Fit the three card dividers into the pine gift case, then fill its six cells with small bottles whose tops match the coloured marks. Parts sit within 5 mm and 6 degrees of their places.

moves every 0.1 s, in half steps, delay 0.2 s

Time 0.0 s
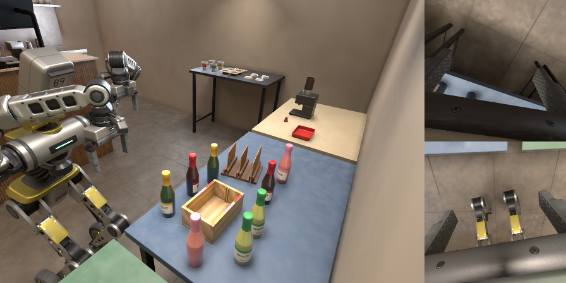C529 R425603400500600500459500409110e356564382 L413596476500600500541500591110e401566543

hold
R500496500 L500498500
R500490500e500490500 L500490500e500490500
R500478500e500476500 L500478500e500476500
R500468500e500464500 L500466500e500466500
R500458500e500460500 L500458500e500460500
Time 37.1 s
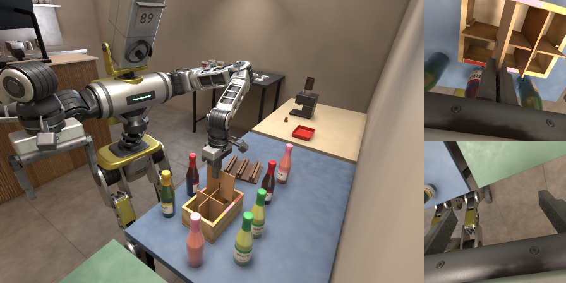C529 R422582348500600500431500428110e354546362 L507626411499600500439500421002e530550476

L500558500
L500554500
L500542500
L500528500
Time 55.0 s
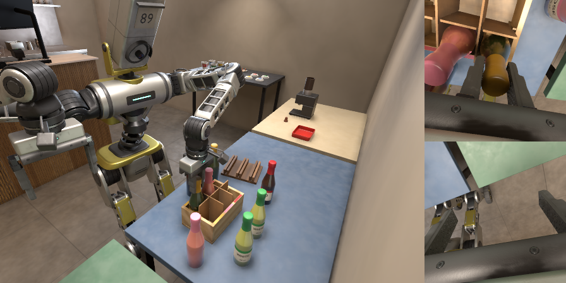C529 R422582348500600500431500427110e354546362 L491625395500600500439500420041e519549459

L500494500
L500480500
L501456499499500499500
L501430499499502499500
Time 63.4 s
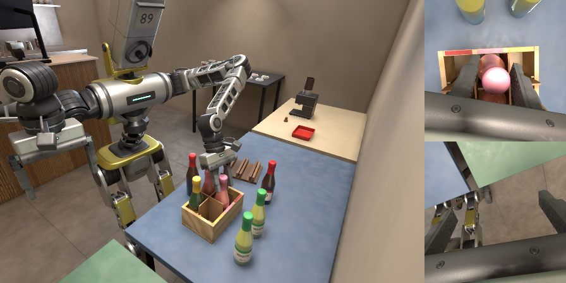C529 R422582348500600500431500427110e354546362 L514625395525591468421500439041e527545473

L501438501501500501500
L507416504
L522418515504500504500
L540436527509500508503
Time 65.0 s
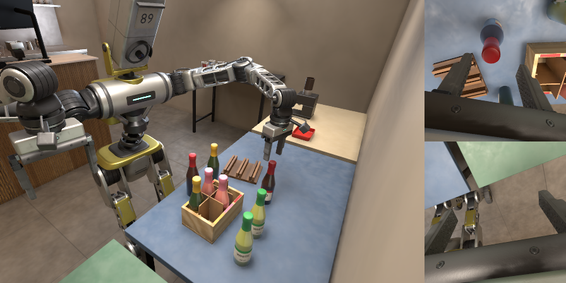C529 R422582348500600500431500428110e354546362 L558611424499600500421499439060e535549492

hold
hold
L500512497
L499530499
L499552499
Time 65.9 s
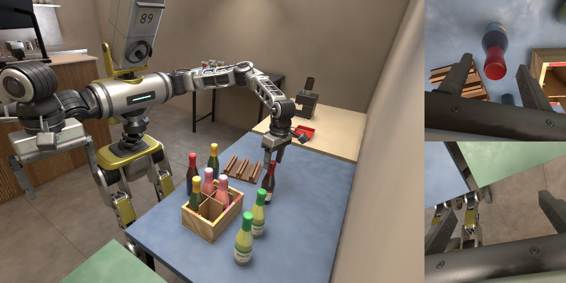C529 R422582348500600500431500427110e354546362 L559622424500600500421500439060e536554491

hold
L500500500
L500500500499500499460
L500500500499500499460
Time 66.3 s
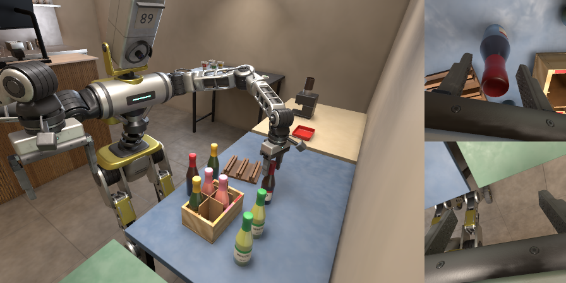C529 R422582348500600500431500427110e354546362 L559628424500600500421500439060e536557491

L500498500500500500460
L500498500500500500472
hold
hold
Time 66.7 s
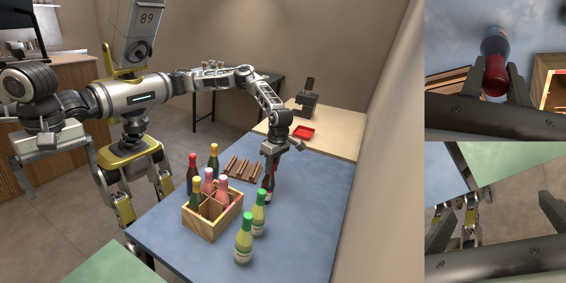C529 R422582348500600500431500427110e354546362 L559628424500600500421500439027e536557491

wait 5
L500496500
hold
hold
L500486500
L499470499
L493448496
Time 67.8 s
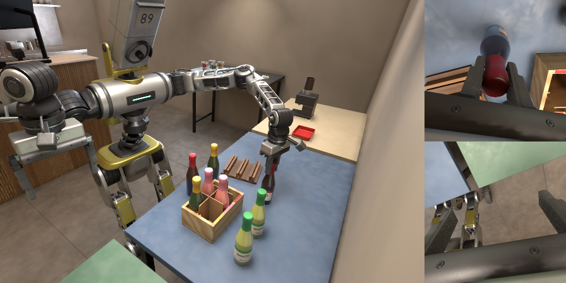C529 R422582348500600500431500428110e354546362 L559628424500600500421500439027e536557491

L481428493e491458497
L462414485e489452495
L442414477
L424424469
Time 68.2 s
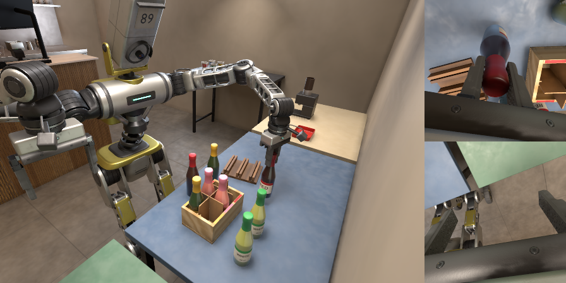C529 R422582348500600500431500427110e354546362 L557616423500600500421500439027e535551492

L417434465
L412444465
L410448464
L416458466
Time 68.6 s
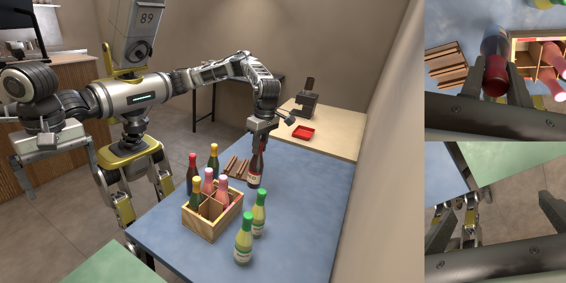C529 R422582348500600500431500428110e354546362 L540601417500600500421500439027e532543489

L426466470
L447482480
L467494488e488488483
L486500495e493492490
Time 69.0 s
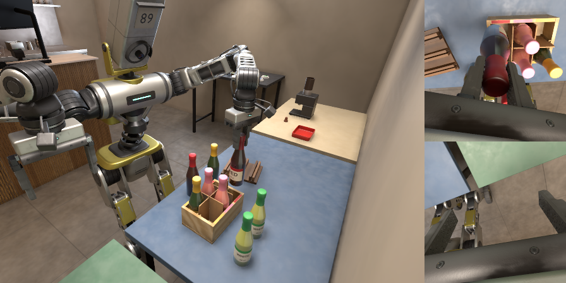C529 R422582348500600500431500428110e354546362 L525593411500600500421500439027e528537483

hold
hold
hold
hold
hold
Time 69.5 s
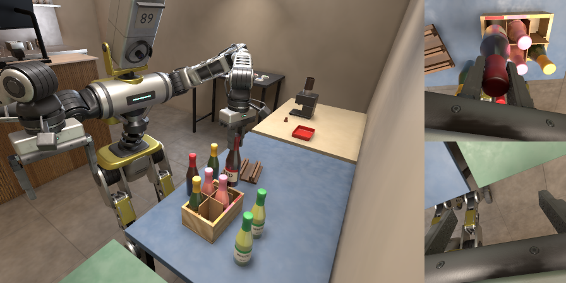C529 R422582348500600500431500427110e354546362 L521593409500600500421500439027e526535481

L501500501
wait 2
L499496499501500499500
hold
L499502501
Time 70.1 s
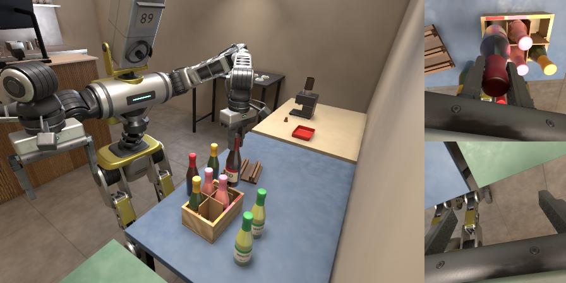C529 R422582348500600500431500427110e354546362 L521593409500600500421500439027e526536481

L500512503
L500520503
L500526500
L499532501
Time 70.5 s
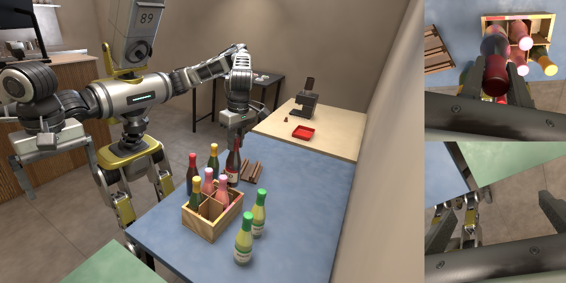C529 R422582348500600500431500427110e354546362 L521594409501600500421501439027e526536481

L497538500
L497542500
L497546500
L500552500
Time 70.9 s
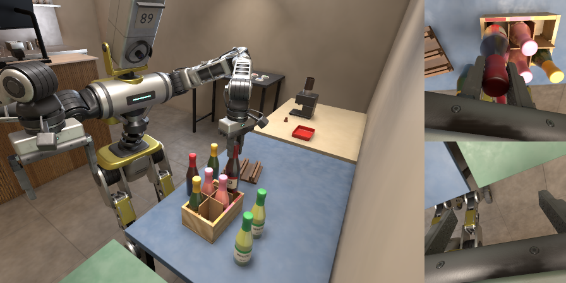C529 R422582348500600500431500428110e354546362 L521602409501600500421501439027e528539481

L500560500
L499564501
L499560501
L500548500
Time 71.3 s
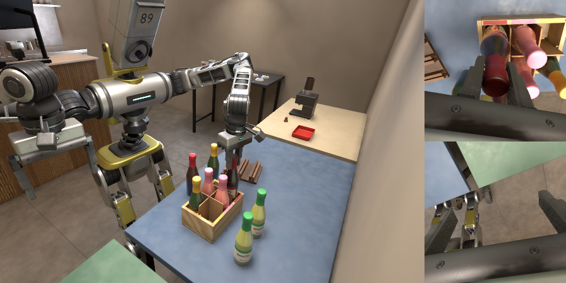C529 R422582348500600500431500428110e354546362 L521612409501600500421501439027e529544479

L500530500e501512493
L500514500e498502496
Le499498499
L500498500
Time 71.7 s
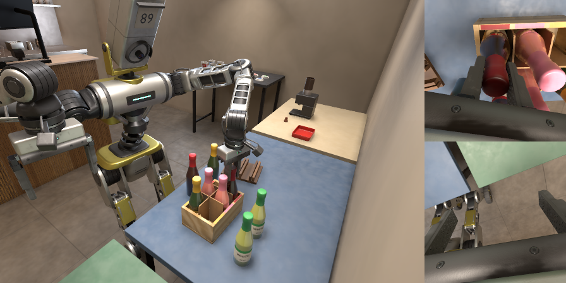C529 R422582348500600500431500427110e354546362 L521625409501600500421501439027e530549478

hold
hold
L499500501500500500514
hold
hold
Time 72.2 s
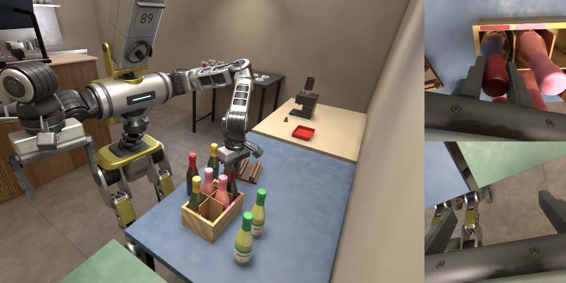C529 R422582348500600500431500428110e354546362 L521625409501600500421501439028e530549477

hold
L500494500
L500480500
L500458500
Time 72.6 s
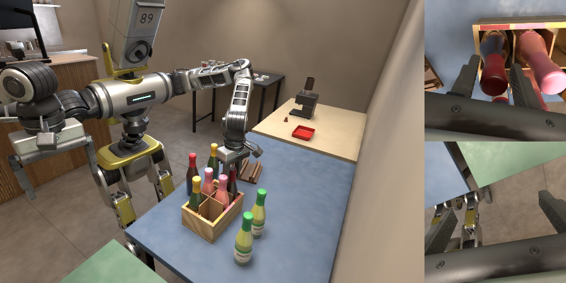C529 R422582348500600500431500427110e354546362 L520625409501600500421501439042e530549477

L497436503
L483430512
L461440526
L440462539501500501504
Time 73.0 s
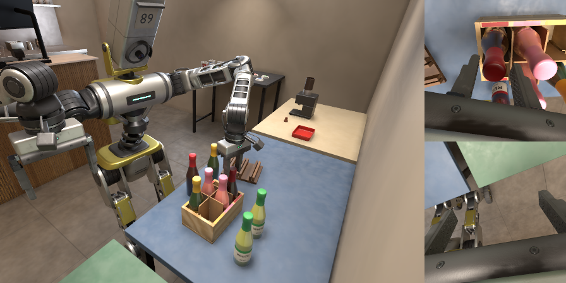C529 R422582348500600500431500427110e354546362 L520617410501600500421501439042e530545479

L423484551e496470530
L415500557499500501514e495474526
L412504560e495476523
L415506557501500501504
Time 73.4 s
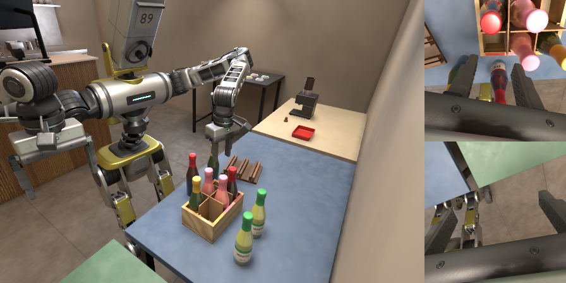C529 R422582348500600500431500428110e354546362 L508608417501600500421501439046e529538485

L420510554501500501500
L434514542
L460516528
L480514512
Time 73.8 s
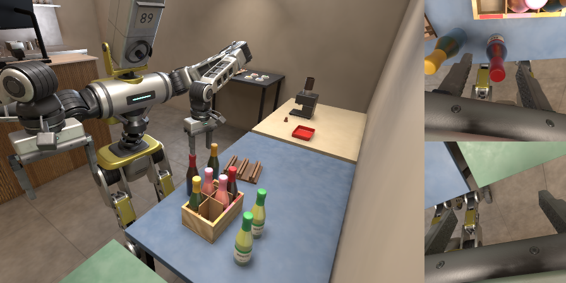C529 R422582348500600500431500427110e354546362 L490609430500600500421500439060e527534488

L493510504
hold
L500500500
hold
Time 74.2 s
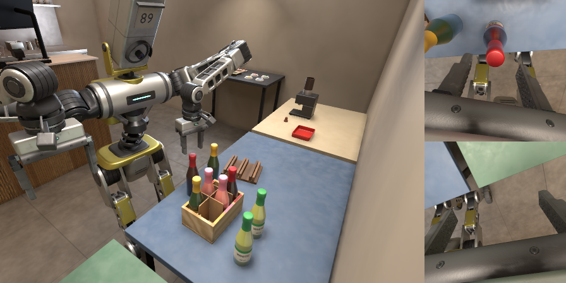C529 R422582348500600500431500427110e354546362 L485612434500600500421500439060e527533487

L501506499
L501520499
L500540500
L501560501
L501564501
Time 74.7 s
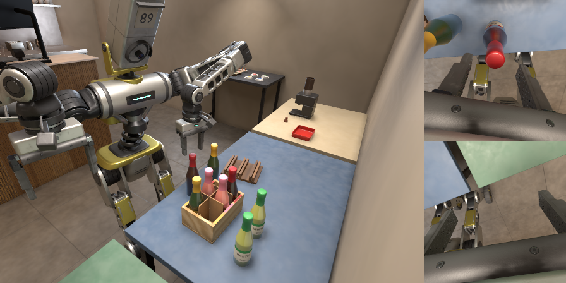C529 R422582348500600500431500427110e354546362 L485614433500600500421500439060e527534486

L500550500e502520480
L500528500e498508487
L500512500e498502496
L500502500
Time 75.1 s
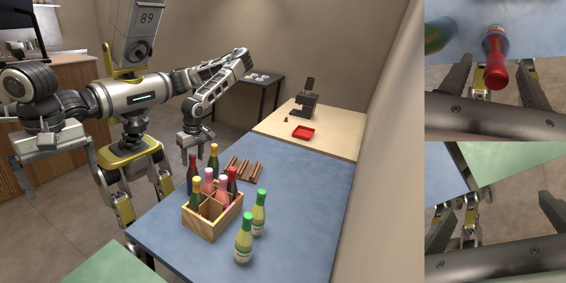C529 R422582348500600500431500428110e354546362 L485626434500600500421500439060e528540482

hold
L500498500500500500460
L500500500500500500460
L500500500500500500460
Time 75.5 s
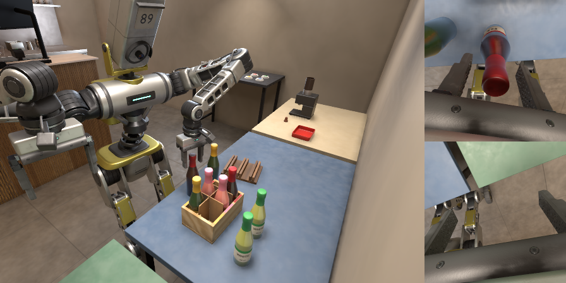C529 R422582348500600500431500427110e354546362 L485628434500600500421500439060e528540481

L500500500500500500473
hold
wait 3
L500488500
L500472500
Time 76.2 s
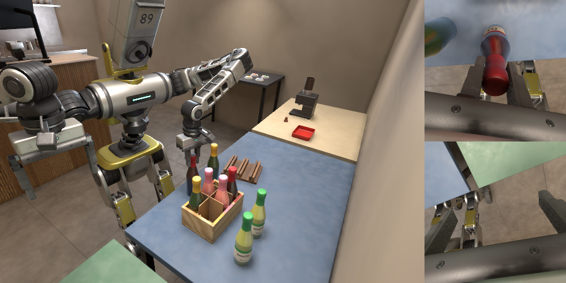C529 R422582348500600500431500427110e354546362 L485627434500600500421500439028e528540481

L501444499
L501418499
L504400496
L511392491
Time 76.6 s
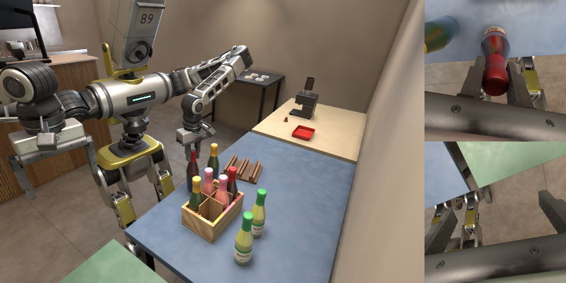C529 R422582348500600500431500427110e354546362 L485619434500600500421500439028e528537484

L524396484e489468531
L536406477e491476524
L556434465e497492509
L571460455e503504494
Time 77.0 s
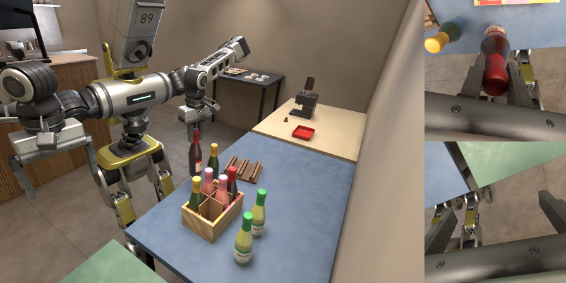C529 R422582348500600500431500427110e354546362 L488600432500600500421500439028e526530491

L577486452e505514486
L571500455e505518480
L552510466e505516483
L529514481e504510490
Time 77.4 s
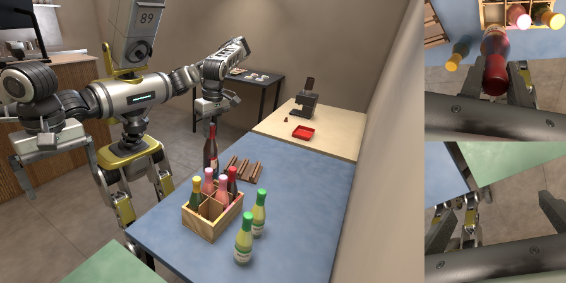C529 R422582348500600500431500428110e354546362 L501590423499600500421500439028e526530491

L511510494e501504496
hold
hold
hold
